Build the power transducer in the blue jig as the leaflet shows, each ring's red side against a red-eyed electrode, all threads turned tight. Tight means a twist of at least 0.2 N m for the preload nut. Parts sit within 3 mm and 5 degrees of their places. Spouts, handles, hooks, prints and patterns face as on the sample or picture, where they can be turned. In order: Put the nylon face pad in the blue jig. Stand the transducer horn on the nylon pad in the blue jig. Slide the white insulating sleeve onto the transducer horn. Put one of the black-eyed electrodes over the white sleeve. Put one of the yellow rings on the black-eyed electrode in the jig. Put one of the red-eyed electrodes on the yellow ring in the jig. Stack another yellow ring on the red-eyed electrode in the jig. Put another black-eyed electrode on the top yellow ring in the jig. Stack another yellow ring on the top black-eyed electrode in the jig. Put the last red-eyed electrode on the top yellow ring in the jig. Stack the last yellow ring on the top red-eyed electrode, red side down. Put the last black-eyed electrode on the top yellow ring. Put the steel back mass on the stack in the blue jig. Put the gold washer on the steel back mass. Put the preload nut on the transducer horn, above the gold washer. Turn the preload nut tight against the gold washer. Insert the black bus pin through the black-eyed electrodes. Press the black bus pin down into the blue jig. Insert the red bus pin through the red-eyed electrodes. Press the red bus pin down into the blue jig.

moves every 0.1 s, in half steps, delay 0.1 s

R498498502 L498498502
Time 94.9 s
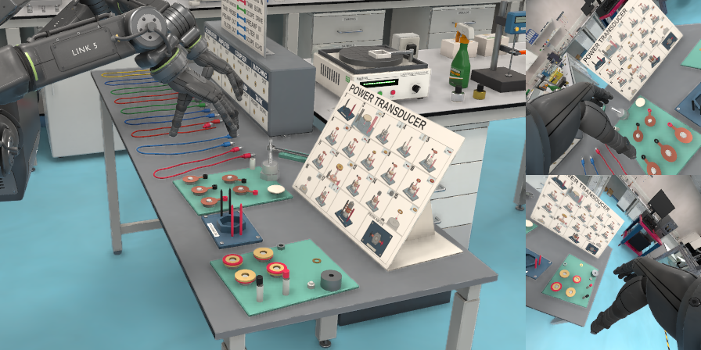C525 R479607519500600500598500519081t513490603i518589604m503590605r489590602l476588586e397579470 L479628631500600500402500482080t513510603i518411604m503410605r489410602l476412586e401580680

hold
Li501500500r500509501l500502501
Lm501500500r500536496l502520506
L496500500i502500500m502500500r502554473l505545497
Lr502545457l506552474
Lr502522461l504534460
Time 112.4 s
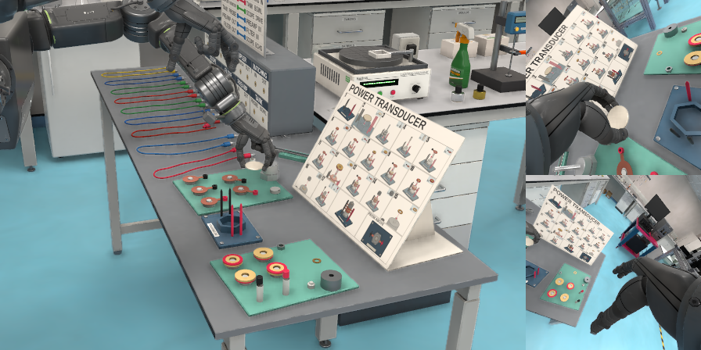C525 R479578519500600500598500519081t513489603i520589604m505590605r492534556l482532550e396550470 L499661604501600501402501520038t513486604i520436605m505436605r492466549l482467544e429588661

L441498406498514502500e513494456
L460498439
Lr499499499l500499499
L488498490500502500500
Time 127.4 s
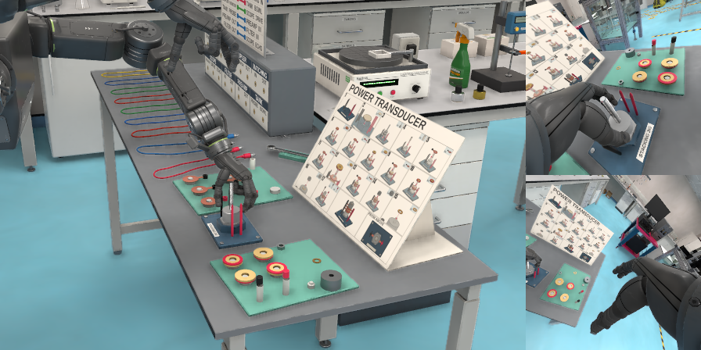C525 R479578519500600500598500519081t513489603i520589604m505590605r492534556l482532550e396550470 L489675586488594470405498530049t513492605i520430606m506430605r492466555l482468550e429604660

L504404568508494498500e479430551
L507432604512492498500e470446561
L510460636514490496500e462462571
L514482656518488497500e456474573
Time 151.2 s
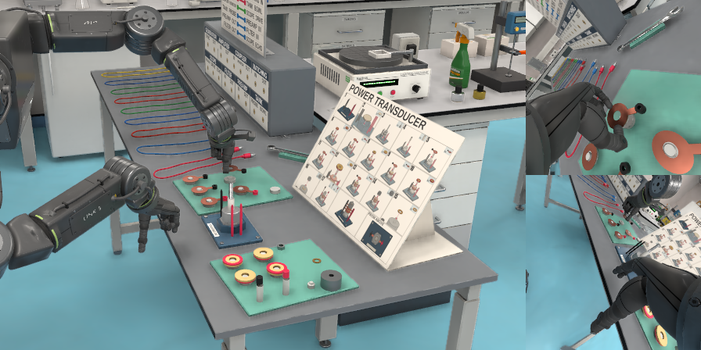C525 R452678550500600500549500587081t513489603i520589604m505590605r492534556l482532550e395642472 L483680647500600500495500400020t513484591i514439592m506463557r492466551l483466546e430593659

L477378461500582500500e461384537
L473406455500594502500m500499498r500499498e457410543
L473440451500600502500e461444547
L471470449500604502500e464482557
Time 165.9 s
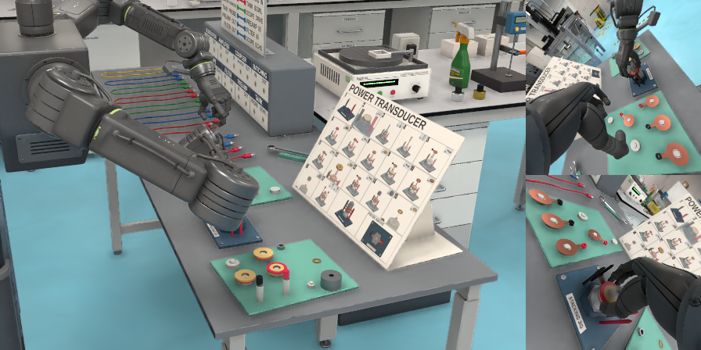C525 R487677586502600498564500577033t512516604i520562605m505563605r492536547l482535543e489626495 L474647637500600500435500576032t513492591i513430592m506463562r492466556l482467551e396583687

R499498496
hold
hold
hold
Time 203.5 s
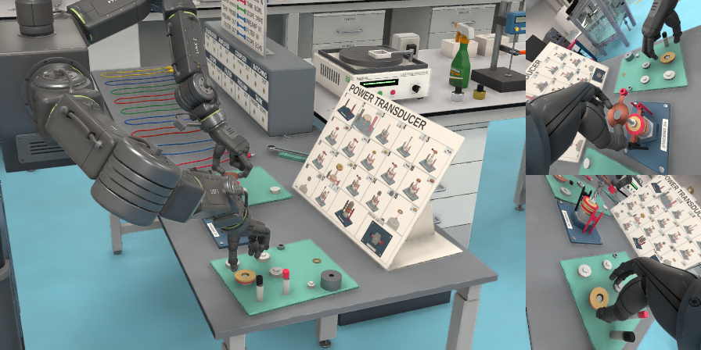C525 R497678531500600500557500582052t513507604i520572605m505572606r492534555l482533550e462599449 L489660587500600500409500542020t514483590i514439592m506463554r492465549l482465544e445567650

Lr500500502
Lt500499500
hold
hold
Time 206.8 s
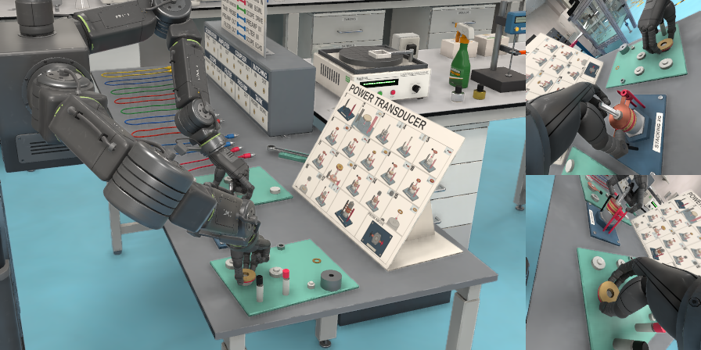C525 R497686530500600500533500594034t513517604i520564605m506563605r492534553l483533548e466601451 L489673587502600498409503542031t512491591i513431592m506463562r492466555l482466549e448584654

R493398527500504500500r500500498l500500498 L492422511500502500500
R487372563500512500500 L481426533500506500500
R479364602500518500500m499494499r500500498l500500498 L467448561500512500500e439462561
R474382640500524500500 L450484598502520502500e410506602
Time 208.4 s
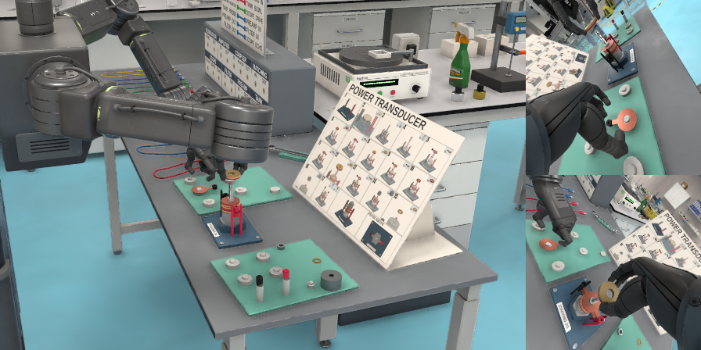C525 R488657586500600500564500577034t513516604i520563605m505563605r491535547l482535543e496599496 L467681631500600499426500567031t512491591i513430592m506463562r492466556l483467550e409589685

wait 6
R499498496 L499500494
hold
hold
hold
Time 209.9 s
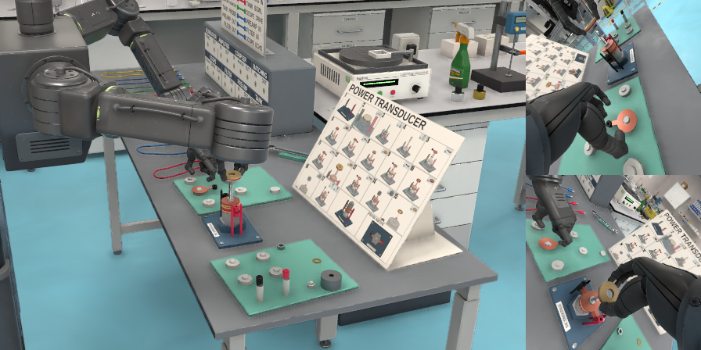C525 R488657585500600500564500577034t513516604i520563605m505563605r491535547l482535543e496599496 L467681630500600500426500567031t512491591i513430592m506463562r492466556l483467550e409589685

R494518499 L499518496500502500500e500524502
R496532499 L498528498e497540504
R498548500e501518504 L498538498e493550503
R498558500e498534508 L498540500e494552501
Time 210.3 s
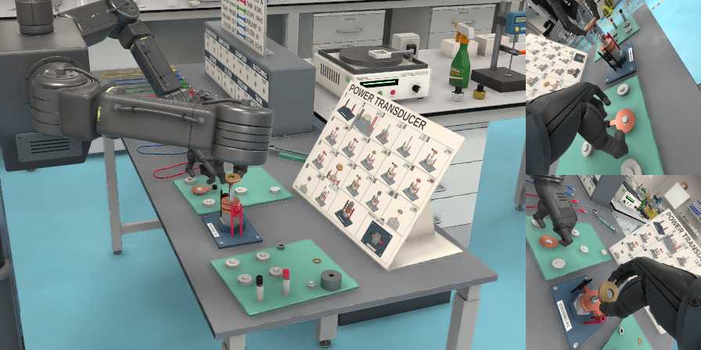C525 R488659585501600499564500577034t513516604i520563605m505563605r491535547l482535543e496600496 L467684630499600500427500568031t512491591i513430592m506463562r492466556l483467550e409592685

R498560498 L498534500
R498554498 L498522500502500498500
R498540498
R498526498 L498504498
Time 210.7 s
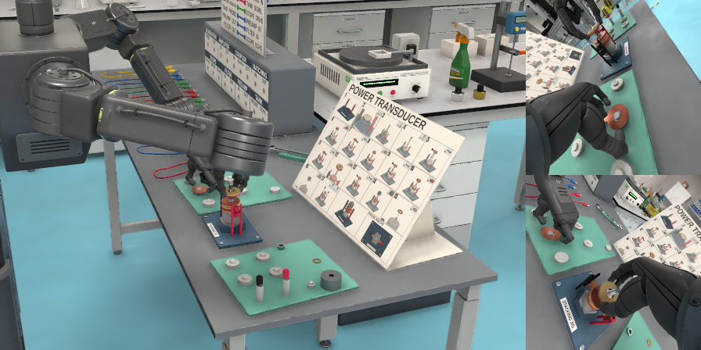C525 R488668586501600499564500577034t513516604i520563605m505563605r491535547l482535543e495605497 L467689630499600500427500568031t512491591i513430592m506463562r492466556l483467550e408599685

hold
hold
hold
hold
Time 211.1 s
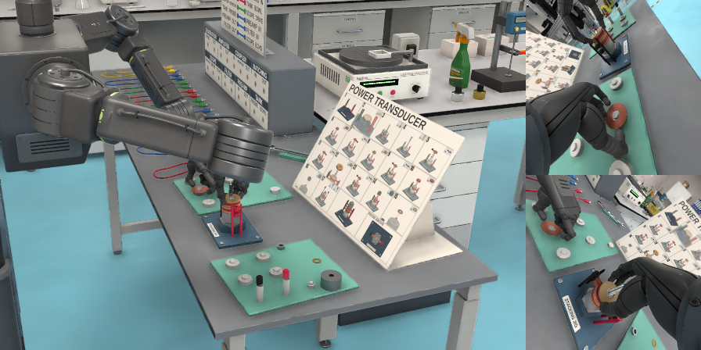C525 R488671586501600499564500577034t513516604i520563605m505563605r491535547l482535543e495608498 L467690630500600500427500568031t512491591i513430592m506463562r492466556l483467550e407600685

hold
Rt500509499i499495500m501496499r500501500 Lt500498500i500502500
Rt500503500i500498500m500498500r500501500 Lt501495500i500505500
Rt500499500i500501500m500501500r500499500
Rt500499500i500502500r500499500 Li501505500
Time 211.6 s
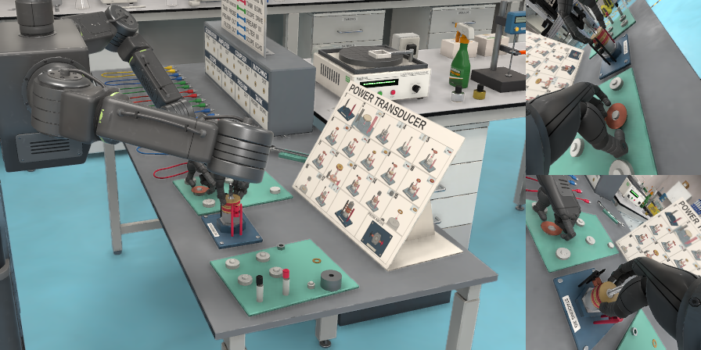C525 R488671586501600499564500577035t512515605i520563606m505563605r491536547l482535543e495608498 L467690630500600500427500568027t513488591i513433592m506463562r492466556l483467550e407600685

Rt500499500i500502500m500502500 Lt501496500i501505500
Rt500498500i500503500m500503500 Li501505500
Rt500494500i500505500m500506500r500500501l500500501 Li500505500
Rt500492500i500507500m500507500r500499503 Lt499500499i500502499l500500499
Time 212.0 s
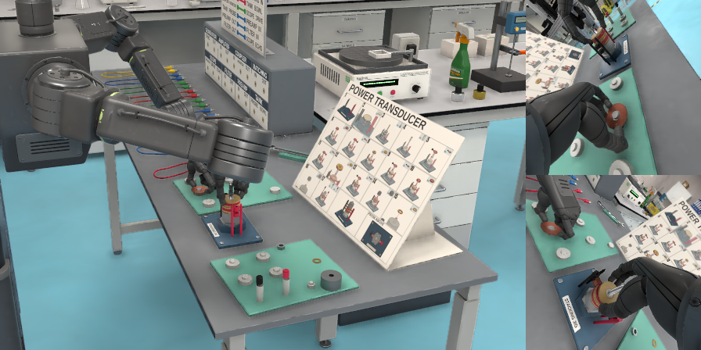C525 R488671586501600499564500577040t512513605i520566605m505566605r492535547l482535543e495608498 L467690630500600500427500568021t514485591i514438592m506463562r492466556l483467550e407600685

Rm500506500l500498504 Lt499498499i500504498m500500498r500500498l500500498
Rr500499506l500499503 Lm500500497
R498498500l501498505 L498498498t501495499i501504499r500500497l500500498
R498488500 L498490498m500500497l500500498e496500501
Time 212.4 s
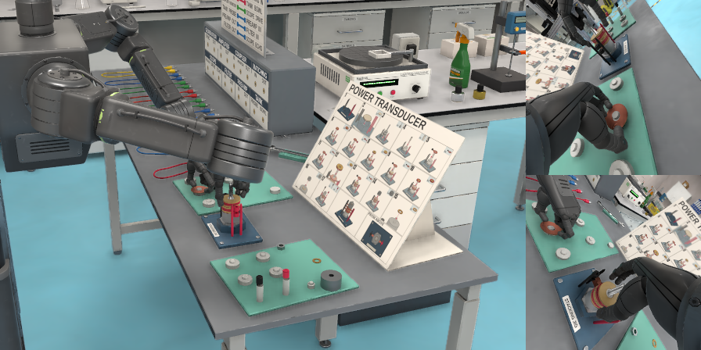C525 R488671586501600499564500577053t512507605i520572605m505572605r492534551l481534546e495608498 L467690630500600500427500568021t513485591i514439591m506463560r492466554l482467549e407600685

R498474498r500500502l501499503 L498476498m500500497r500500498e485498505
R504450493 L501444496500496500500i500504499r500500498l500500498e467496510
R511436484r500500501 L502412488500490500500e461490511
R533442460500504500500 L510386471500474500500m500500498r500500498l500499498
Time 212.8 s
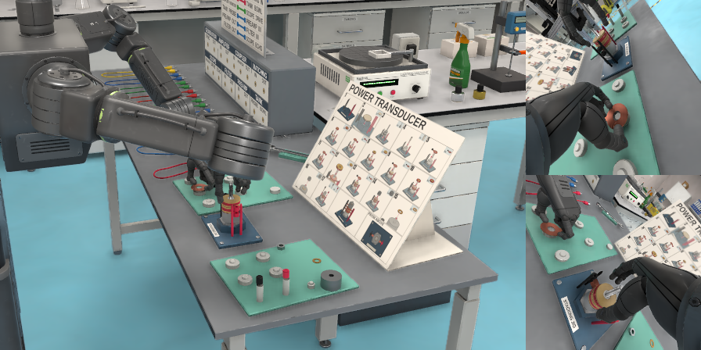C525 R488668585501600499564500577054t512506605i520572605m505573605r492533555l482532549e495606497 L467687630500600500426500568020t514484591i514439591m506463557r492466552l482467547e405600686

R554460433500506500500 L518374453500456500500
R582480406500508500500 L528382430500436500500
R601492386500510500500e453474387 L538396414500420500500m500499499r499499499l500499499
R611498373500510500500e446476385 L544426403500408498500e621512457
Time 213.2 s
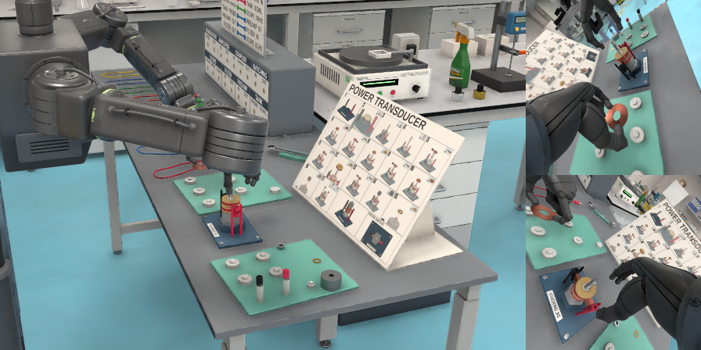C525 R495661578501600499566500575054t512506605i520572605m505573605r492534555l482532550e493600487 L469669624499600501415499553020t514484591i514439591m506463555r492466550l482466545e402598687

R616500370502512500500e440478394 L549454400498400498500e657512430
R616504368502512500500e441486409 L547478399499398496500e677500403
R616510368502512500500e446492424 L548490395498398498500r500499499e692452365
R616532368500512500500e454500446 L546496395500400498500e691386322
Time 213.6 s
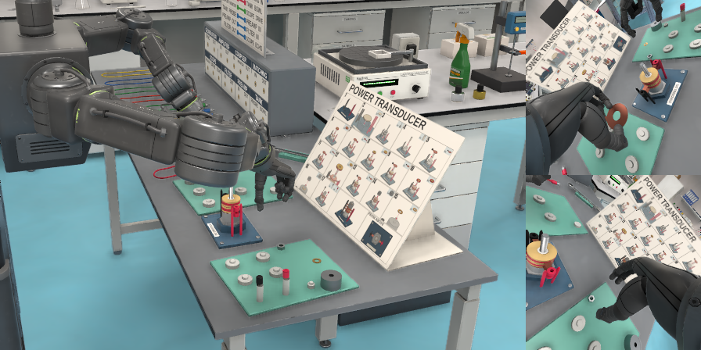C525 R513661559500600500570500572054t512506605i520572605m505573605r492534555l482532550e484597470 L476660610498600500400498506020t514484591i514439591m506462554r491466549l482465544e422600679

R614554370500512498500e471508462 L544498401502400498500e670354285
R606572379500510498500 L542496413505408497500e625360282
R591578392500510498500 L535494426505418497500e582396306
R565564421 L523494447503440496500e545436358
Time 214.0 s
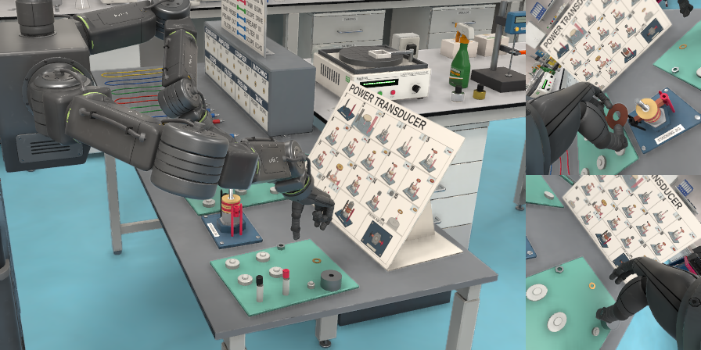C525 R533670537499600500574500567054t512506605i520572605m505573605r492534555l482532550e478598462 L485660592498600499413498451020t514484591i514439591m506462554r491465548l482465544e453578643

R540544451 L513496466501460496500e524470411
R521524478 Le511488455
hold
hold
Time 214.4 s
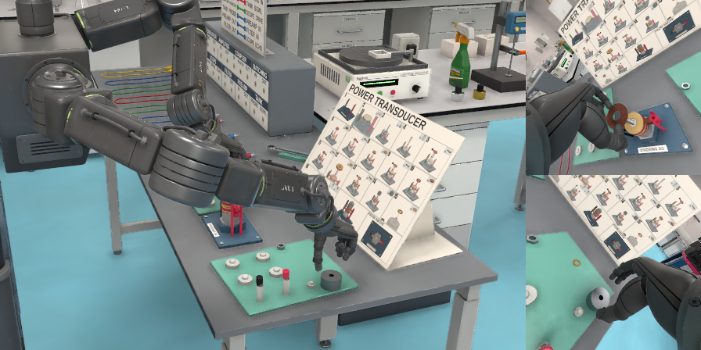C525 R540677528500600501576500565054t512506605i520572605m505573605r492534555l482532550e478599462 L487660586500600500425500433020t514484591i514439591m506462554r491465548l482465544e455574633

hold
hold
hold
hold
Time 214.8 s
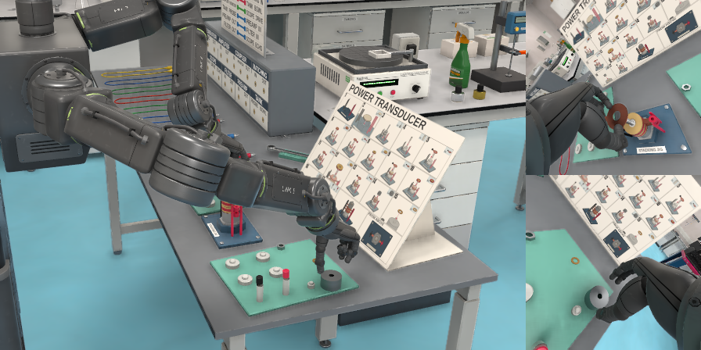C525 R540677528500600500576500565054t512506605i520572605m505573605r492534555l482532550e478599463 L487660586500600500426500432020t514484591i514439591m506462554r491465548l482465544e456574632

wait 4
R495496505 L497498504
L497498505t499497499
hold
R495498503
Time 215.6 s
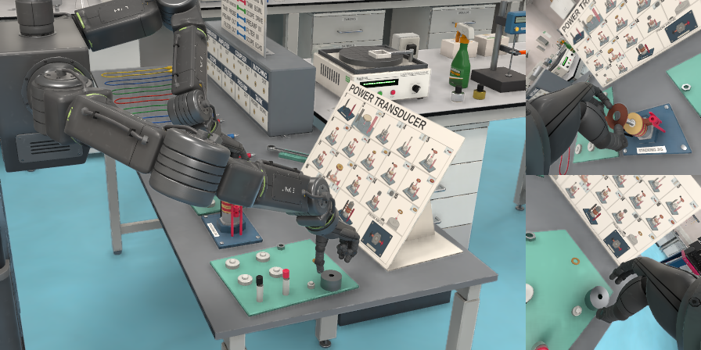C525 R540677528500600500576500565054t512506605i520572605m505573605r492534555l482532550e478599463 L487660586500600500426500433020t514484591i514439591m506462554r491465548l482465544e456574632

hold
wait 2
R496502501i499500500m500499500 L498500502496500497500e498494498
R495506503t500505500i499497500m500497500r500500499l500501499 L496500501493500496500e496488499
R495518503t500501500i500499500m500499500r500500501l500500501 L496504501489500494500e494482499
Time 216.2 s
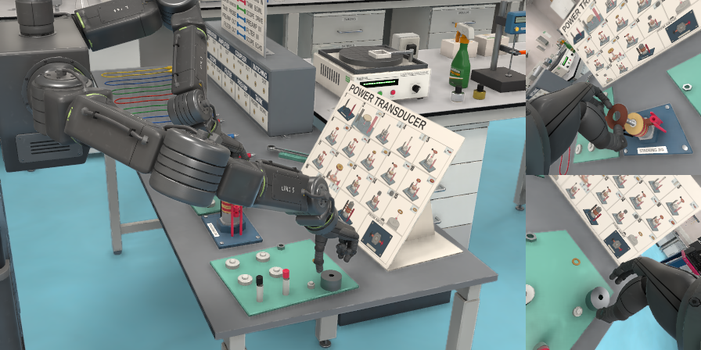C525 R540677529500600500576500565054t512506605i520572605m505573605r492534555l482532550e478600463 L487660587501600500426500433020t513483591i514439591m506462554r491465548l482465544e455574632

R495528503t500503500i500498500m500498500r500501500l500500501 L498508502487500491500
R496538501t500499500i500501500m500501500r500500501l500500501 L498526502
R498542502 L498542502e510524492
R498534502 L498558502
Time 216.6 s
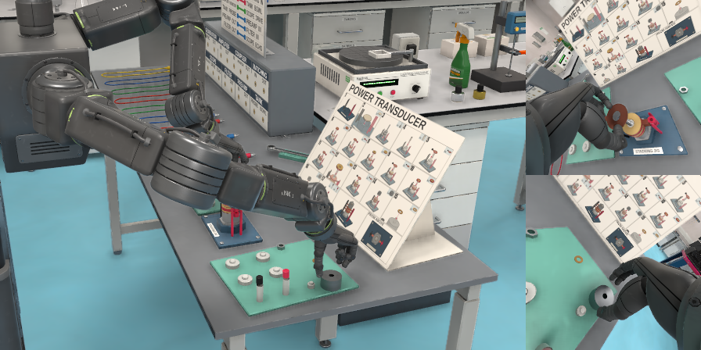C525 R539681529500600500576500565050t513508605i520571605m505571606r492534555l482533550e479601464 L487661586504600494426499433020t513483591i514439591m506462554r491465548l482465544e455572632

R498524502 L498560502e515552495
L498550502
L498534502
L496518501
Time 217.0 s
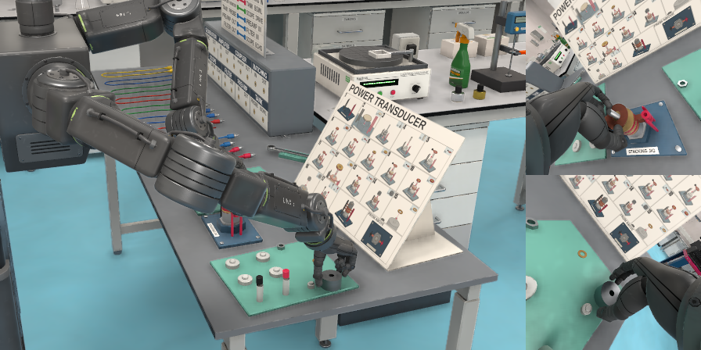C525 R540686529500600500576500565051t512508605i520572605m505572605r492534556l482533550e480603465 L488670586505600493426499433020t513483591i514439591m506462554r491465548l482465544e457579631

L496508501
hold
hold
hold
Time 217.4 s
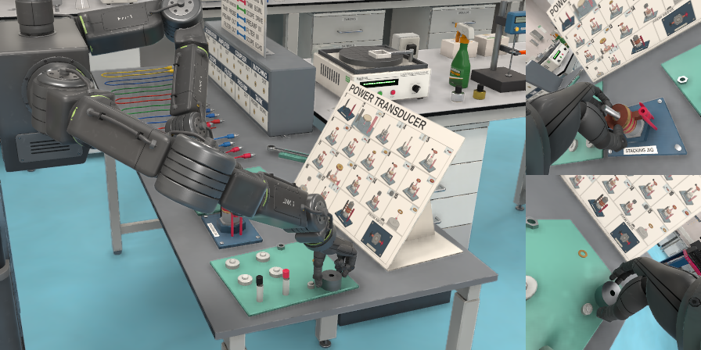C525 R540686529500600500576500565051t512508605i520572605m505572605r492534556l482533550e480603465 L488672586505600493426499433020t513483591i514439591m506462554r491465548l482465544e458581631

Rt500504500i500495500m500494500 Lt500499499i500502499
Rt500510500i500489500m500489500 Lt501500500i500501500
Rt500511500i500488500m500488500 Lt500501500i500499500
Rt500511500i500488500m500488500 Lt500502500i500498500
Rt500501500i500499500m500499500 Lt499503500i499497500
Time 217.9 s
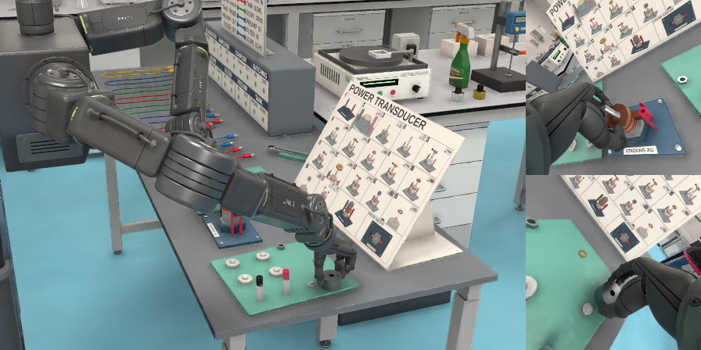C525 R540686529500600500576500565036t512515605i520563606m505563606r492534556l482533550e480603465 L487672586505600493426499433020t513484591i514439592m506462554r491465548l482465544e458581631

Rt501512497i499495498m500495497r500500499l500500499 Lt499504500i499497500
Rt502526492i499490497m500490495r500500497l500500498 Lt498506500i499493500m500501503r500501502l500500501
Rt503534488i498485496m500484494l501500498 Lt499505500m500500505r500501504
Rt503532489l501500498 Lt500503500m500500505r500501503l501502503
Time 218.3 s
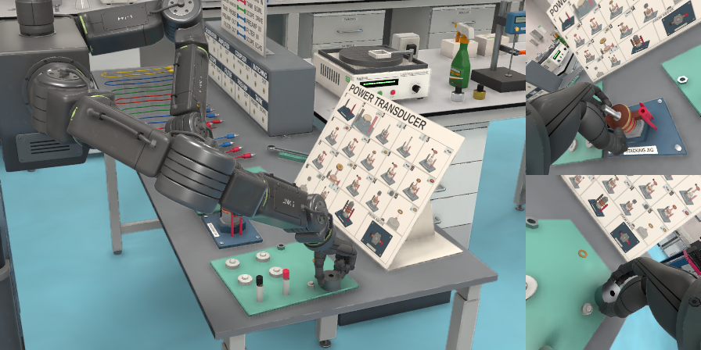C525 R540686529500600500576500565033t513516605i520561605m505562605r492534555l482533549e480603465 L488672586505600493426499433027t512488591i513435592m506463555r491465549l482465544e458581631

Rt503532489i498483496m499482494r500500498l501501498 Lt501501500m500500505l500501503
R498492502i498483495r500500498 L498494502r500500502
R498482502r500500498l500500498 L498484502l500500501
R495456503 L497460504l500500501
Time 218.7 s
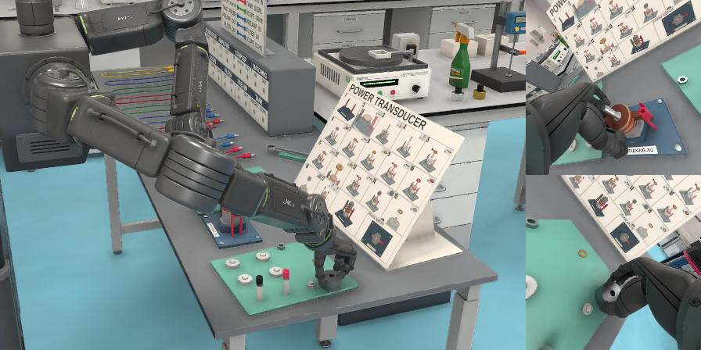C525 R540686529500600500576500565031t513517605i520560605m504561605r492534552l483534547e480603465 L488672586505600493426499433032t512491591i513430591m506463561r492466552l482467547e457581631

R490422508500502500500t502533488r500500498l500500498 L497428505r500500502l500500501
R474392525 L498400520l500500501e469414522
R451372549 L501382547l500500501e451390533
R427368579500504500500r500501498l500501498 L504388580502500502500r500500501e436392556
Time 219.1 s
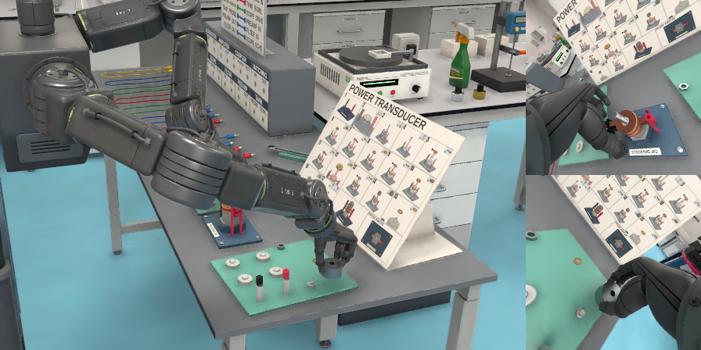C525 R539677530500600500576500565031t513517605i520560605m504561605r492534550l482534545e478600462 L488664587505600493426499433032t512491591i513430591m506463562r492466554l482467549e455575634

R406372603 L507412616504500503500l501500501e426420585
R390396619498506500500 L510442645505500505500e422452603
R383430627498506500500 L512468662505502503500e421486617
R380460631500506500500r500501499 L513486668507502504500
